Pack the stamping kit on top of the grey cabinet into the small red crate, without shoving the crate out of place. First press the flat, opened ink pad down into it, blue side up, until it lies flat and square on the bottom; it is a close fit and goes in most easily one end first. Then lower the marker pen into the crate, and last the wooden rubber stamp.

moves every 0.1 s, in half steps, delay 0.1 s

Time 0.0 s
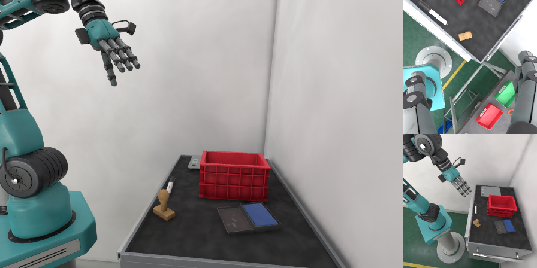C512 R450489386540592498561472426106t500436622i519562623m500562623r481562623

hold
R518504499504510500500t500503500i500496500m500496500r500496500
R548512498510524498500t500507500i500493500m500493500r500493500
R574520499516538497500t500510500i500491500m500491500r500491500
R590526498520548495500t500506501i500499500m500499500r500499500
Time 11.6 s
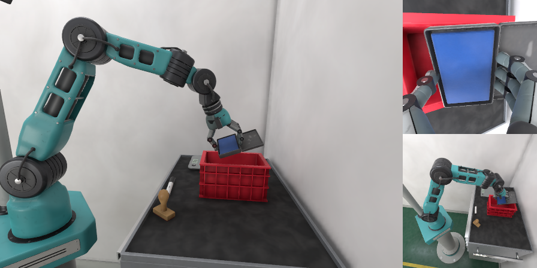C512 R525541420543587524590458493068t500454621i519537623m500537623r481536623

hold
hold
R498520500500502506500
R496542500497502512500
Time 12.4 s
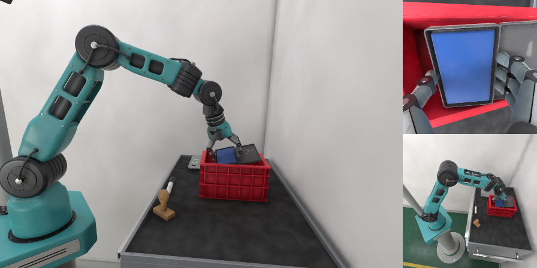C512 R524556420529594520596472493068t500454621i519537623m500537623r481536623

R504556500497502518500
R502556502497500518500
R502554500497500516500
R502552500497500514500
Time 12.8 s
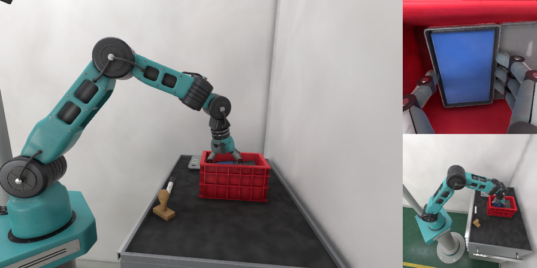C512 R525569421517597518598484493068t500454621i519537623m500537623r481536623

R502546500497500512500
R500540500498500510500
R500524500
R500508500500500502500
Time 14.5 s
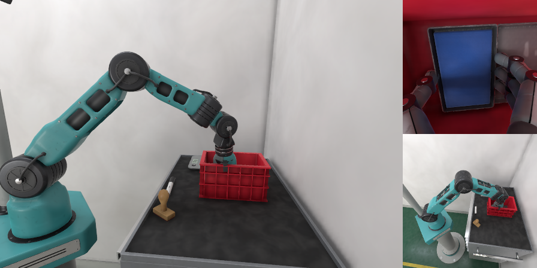C512 R525579421511598517599490493068t500454621i519535623m500537623r481537622

hold
Rt500514501
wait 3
Rt500512500i500495500m500493500r500494500
Rt500505500i500498500m500497500r500498500
Rt500499500i500501500m500501500r500501500
hold
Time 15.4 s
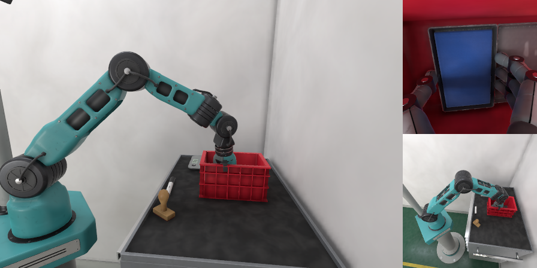C512 R525579421511598517599490493072t500452621i519537623m500539623r481538622

Rt500499500i500501500m500501500r500501500
Ri500501500m500501500r500501500
Rt500498500i500502500m500502500r500503500
Rt500495500i500508500m500507500r500508500
Ri500510500m500507500r500510500
Rt500499500i500507500r500506500
Rt500502500
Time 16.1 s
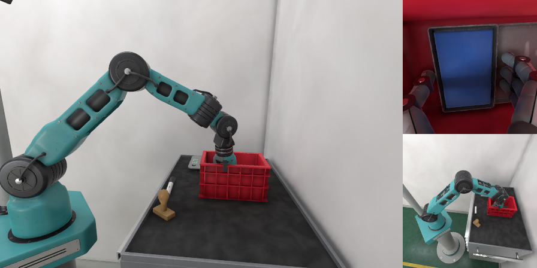C512 R525579421511598517599490493081t500450622i519546623m500546623r481547623

Rt500503500
R500498500
R500480500500500496500
R498456500500500492500
R496434500503500488500
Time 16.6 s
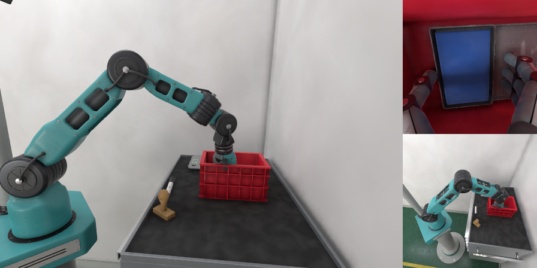C512 R525575421514598517599487493079t500452622i519546623m500546623r481547623

R496420500503500484500
R496412500503500478500
R494408500505500472500
R474414499503500472500
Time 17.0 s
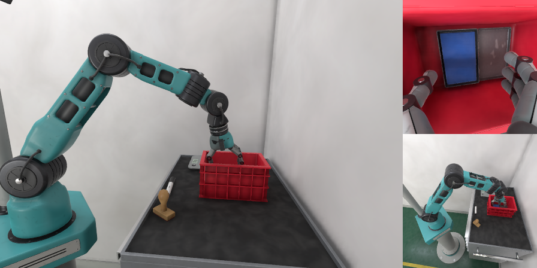C512 R524556421529594520596472492079t500452622i519546623m500546623r481547623

R450426500499500476500
R428446501495500482500
R412466500492502490500
R404492502492502496500
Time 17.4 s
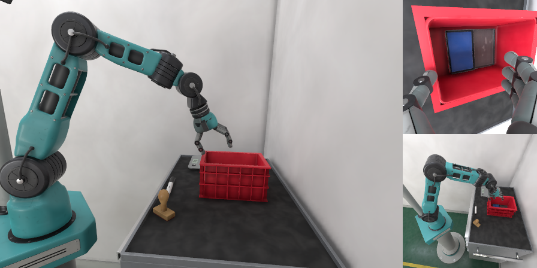C512 R507543421543589516590458493080t500452622i519546623m500546623r481547623

R406516502494500502500
R412536500496500506500
R416550500498500508500
R422560500500498510500
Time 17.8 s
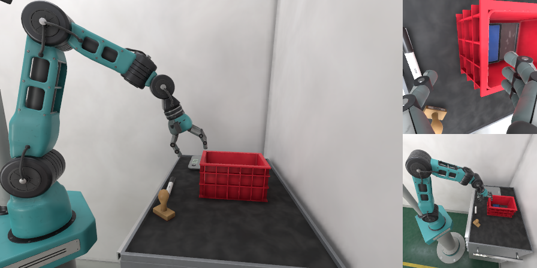C512 R490550421540590514592460494080t500452622i519546623m500546623r481547623

R426566501501498512500
R432570499501498514500
R436570499501498514500
R446560500502498510500
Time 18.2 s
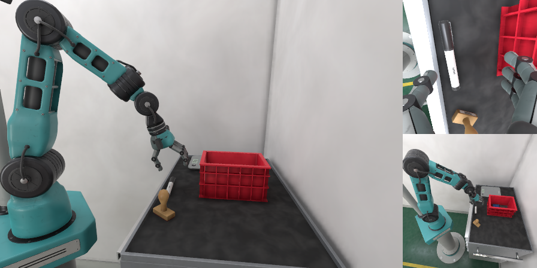C512 R474566422531594515595469495080t500452622i519546623m500546623r481547623

R460546500502500508500
R478526501
hold
hold
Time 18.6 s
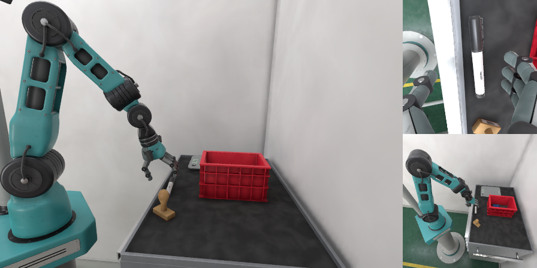C512 R469572422528595516596472495080t500452622i519546623m500546623r481547623

R500500500t500501500i500499500m500498500r500497500
R502504500498498506500t500503500m500499500r500498500
R502508500495498512500t500505501i500497501m500497501r500497501
R504510500493500514500t500501500i500499500m500498500
R502510502493500514500t500501500m500499500
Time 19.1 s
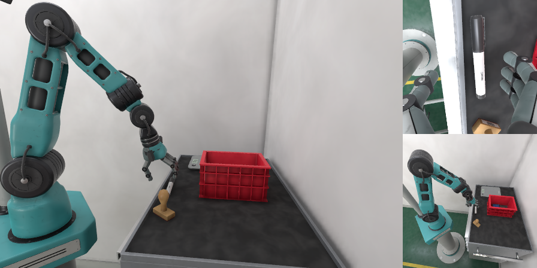C512 R469573422523596514597478496075t500454622i519545623m500544623r481545623

R504510502495498514500t500503500i500498500m500498500r500497500
R504510500495498512500t500499500i500499500m500499500r500500499
R502510500496500510500t500501500r500500499
R502512502496500510500i500499500m500501500
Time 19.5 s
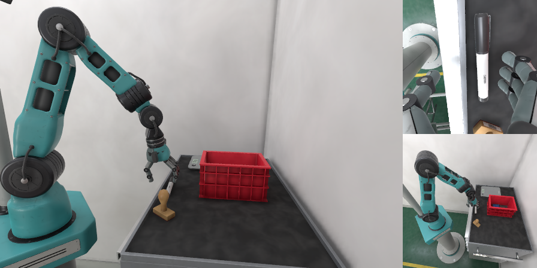C512 R469575422513599511599487498073t500455622i519544623m500543623r481543623

R502512500496500508500
R502510500498500506500r500500501
R500510500498500506500
R500512500
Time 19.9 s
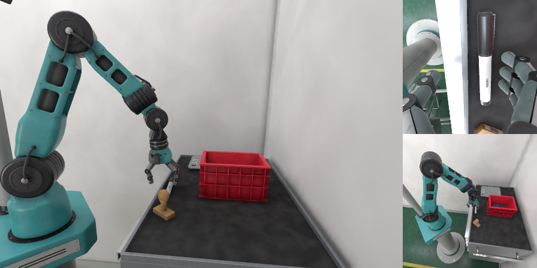C512 R470578422507599508600493498073t500455622i519543623m500543623r481544623

R500512500498498504500
R500512500
R500510500500500502500
R500510500500502502500
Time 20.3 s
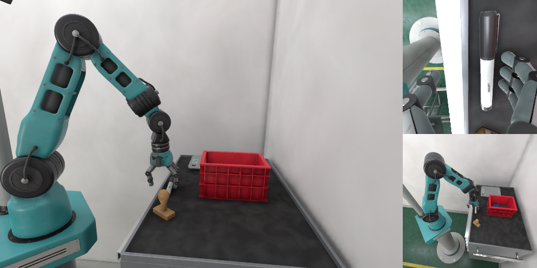C512 R470580422505600507600495499073t500455622i519543623m500543623r481543624

R500512500
R500512500500500502500
R500510500
R500500500
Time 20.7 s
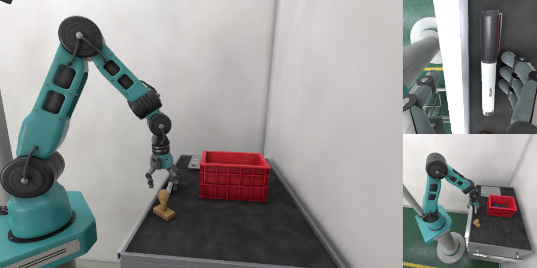C512 R470582422504600507600496498073t500455622i519543623m500543623r481543623

hold
hold
R500500500500500500500
hold
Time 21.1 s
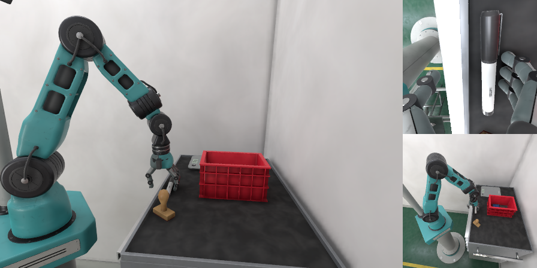C512 R470582422504600507600496498073t500455622i519543623m500543623r481543623

Rr500499500
R500500500500500502500t500503500i500497500m500496500r500497500
Rt500505500i500495500m500495500r500496500
Rm500495500r500496500
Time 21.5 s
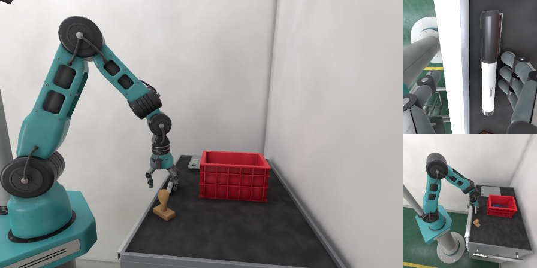C512 R470582422503600507600497498069t500457622i519541623m500541623r481542623

Ri500495500m500495500r500495500
Rt500502500i500495500m500495500r500495500
Rt500502500i500495500m500495500r500495500
Rt500503500i500495500m500495500r500495500
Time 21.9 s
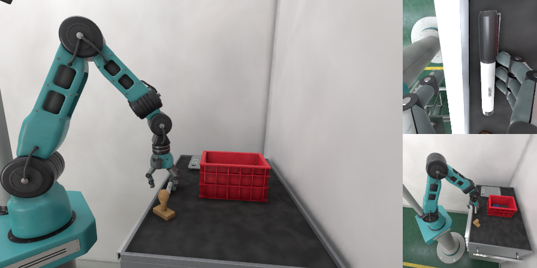C512 R470582422503600507600497498060t500460622i519535623m500535623r481539623

Rt500503500i500495500m500495500r500495500
Rt500503500i500495500m500495500r500495500
Rt500504500i500495500m500495500r500495500
Rt500505500i500495500m500495500r500495500
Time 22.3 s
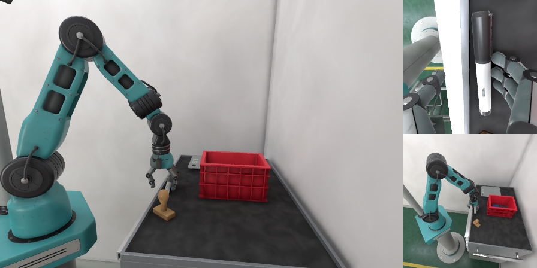C512 R470582422503600507600497498052t500463622i519530623m500530623r481535623

Rt500505500i500495500m500495500r500495500
Rt500505500i500495500m500495500r500495500
Rt500505500i500495500m500495500r500495500
Rt500505500i500495500m500495500r500495500
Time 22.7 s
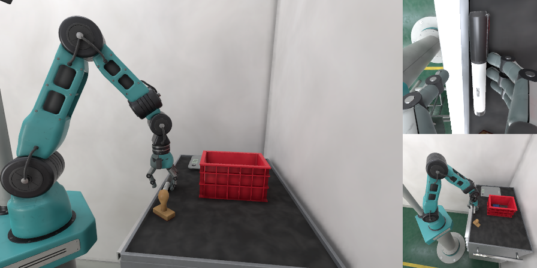C512 R470582422503600507600497498043t500468622i519525623m500525623r481532623

Rt500505500i500495500m500495500r500495500
Rt500505500i500499500m500495500r500495500
R500502500t500505500m500498500r500495500
Rt500505500m500500499r500495500
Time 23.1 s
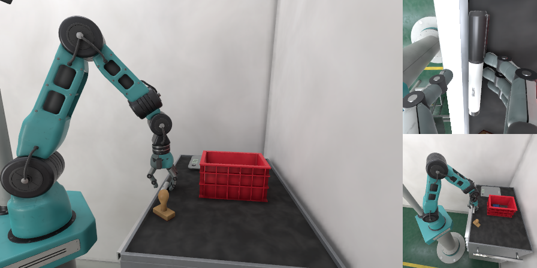C512 R470582422504600507600497498033t500473622i519523624m500521623r481528623

Rt500505500m500501500r500495500
Rt500505500r500495500
Rt500505500r500495500
Rt500505500r500495500
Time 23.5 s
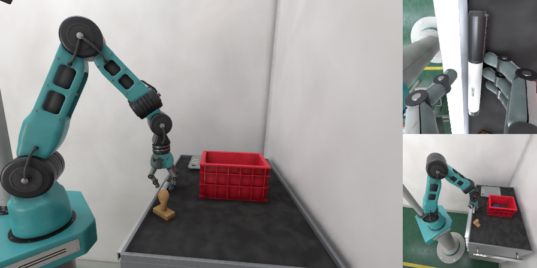C512 R470582422504600507600497498029t500478622i519523624m500522623r481526623

Rt500505500r500495500
Rt500505500r500495500
Rt500505500r500495500
Rt500501500r500495500
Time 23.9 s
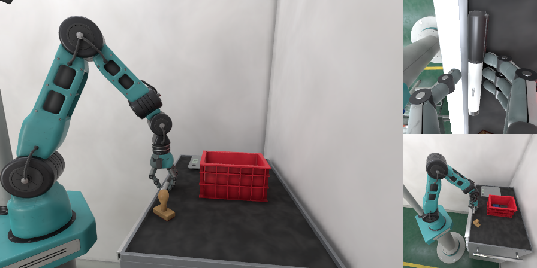C512 R470582422504600507600497498024t500483622i519523624m500522623r481522623

Rr500495500
Rr500495500
Rm500499500r500495500
Rr500495500
Rr500495500
Rr500494500
Rt500504498i500498499m500498499r500498499
Rt500509497i500495499m500495499r500495499
Rt500514494i500493498m500493498r500493497
Rt500514494i500492498m500493498r500492497
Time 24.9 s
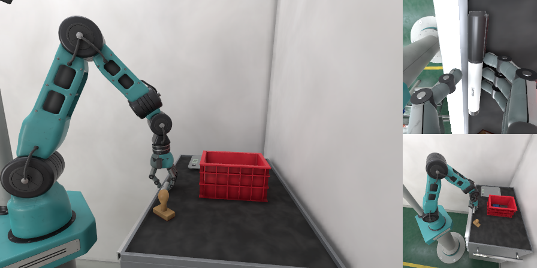C512 R470582422504600506600497498021t500484621i519522623m500520623r481519623

Rt500513495r500492498
Rm500493498
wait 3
R498488500502500496500
R498464500505500488500
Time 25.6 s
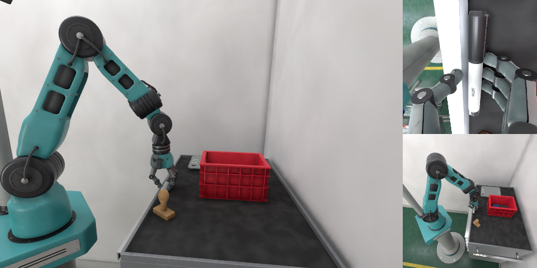C512 R470581422505600507600495498020t500485621i519522623m500520623r481518623

R502442500503496480500
R510436500501488476500t500507497i500495499m500495499r500494498
R516450501501484480500t500505499i500497500m500496500
R510476500t500493505i500502502m500503502r500502502
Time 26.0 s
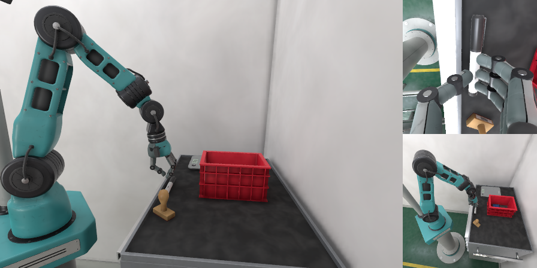C512 R472569422519598510598480505000t500497617i519514621m500512621r481510621

Rt500493505i500500502m500500502r500500502
Rt500494504i500498501m500498501r500499502
R500500500t500495502m500498501r500499501
R506504500500504504500t500491501i500501500m500503500r500505500
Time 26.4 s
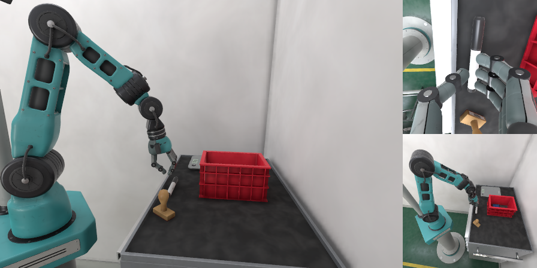C512 R472568422520598510598479506006t500491621i519513623m500512623r481511623

R512508499498508510500t500488500i500506500m500507500r500509500
R522516499497514516500t500487500i500510500m500510500r500511500
R530524497497520522500t500489500i500509500m500509500r500509500
R528528497495518524500
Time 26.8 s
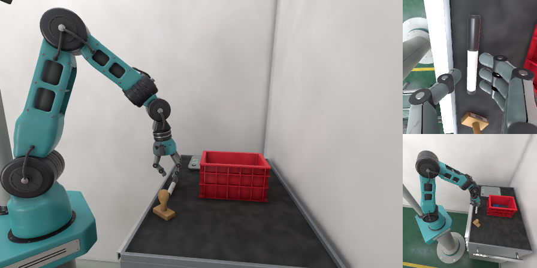C512 R477572422507600506600493494030t500477622i519522623m500522623r481522623

R518530501495510522500
R508524500495504514500
hold
R500502500
